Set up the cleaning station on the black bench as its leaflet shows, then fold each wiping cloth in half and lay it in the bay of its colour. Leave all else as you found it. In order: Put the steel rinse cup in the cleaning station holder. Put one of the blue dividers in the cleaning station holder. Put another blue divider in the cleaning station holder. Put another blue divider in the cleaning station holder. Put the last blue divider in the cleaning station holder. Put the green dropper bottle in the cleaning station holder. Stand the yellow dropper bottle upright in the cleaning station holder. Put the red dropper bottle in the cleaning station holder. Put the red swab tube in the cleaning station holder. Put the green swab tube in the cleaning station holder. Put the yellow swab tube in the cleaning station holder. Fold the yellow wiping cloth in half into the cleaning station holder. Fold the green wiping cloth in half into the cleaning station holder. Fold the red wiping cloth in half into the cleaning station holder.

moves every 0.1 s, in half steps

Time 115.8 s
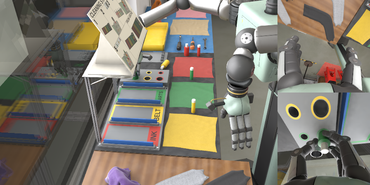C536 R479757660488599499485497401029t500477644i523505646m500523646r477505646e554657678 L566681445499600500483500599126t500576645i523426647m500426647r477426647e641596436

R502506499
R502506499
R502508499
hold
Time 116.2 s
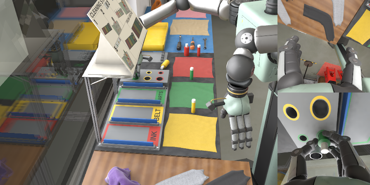C536 R479759660488599499485497401029t500477644i523505646m500523646r477505646e553657678 L566681445499600500483500599126t500576645i523426647m500426647r477426647e641596436

R502500501t500509497i500498500m500491497r500498499
hold
hold
Rt500507498m500493498
Rt500502500i500499500m500498500r500499500
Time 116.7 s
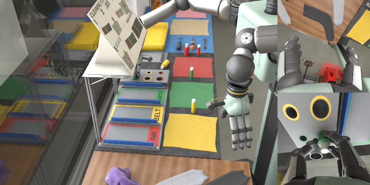C536 R479760660488599499485497401030t500476645i523505646m500524646r477505646e553658678 L566681445499600500483500599126t500576645i523426647m500426647r477426647e641596436

Rt500499500i500501500m500501500r500501500
hold
Rt500499500i500501500m500501500r500501500
Ri500502500r500502500
Rt500497500i500504500m500503500r500504500
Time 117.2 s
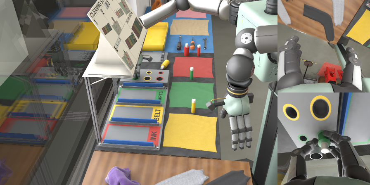C536 R479759660488599499485497401033t500475645i523507646m500525647r477506646e553658678 L566681445499600500483500599126t500576645i523426647m500426647r477426647e641596436

Rt500493500i500511500m500507500r500511501
Rt500490500i500519499m500512499r500520500
Rt500488500i500527499m500513500r500528500
Rt500490500i500520500m500509500r500521500
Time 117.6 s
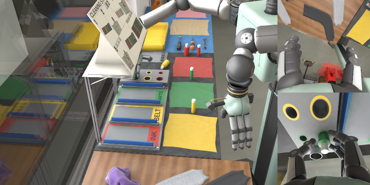C536 R479759660488599499485497401052t500466645i523524646m500536646r477525646e553658678 L567681445499600500483500599126t500576645i523426647m500426647r477426647e641596436

Rt500494500i500510500m500503500r500510500
Rt500498500i500502501m500499500r500502500
Rt500501500m500497500
Rt500502500m500497500
Rt500503500m500497500
R502496501m500497500
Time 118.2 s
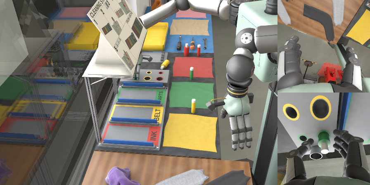C536 R479759660488599499485497401057t500463645i523534647m500537647r477535646e553658678 L566681445499600500483500599126t500576645i523426647m500426647r477426647e641596436

Rm500497500
R502496499
R502494499
R502490501
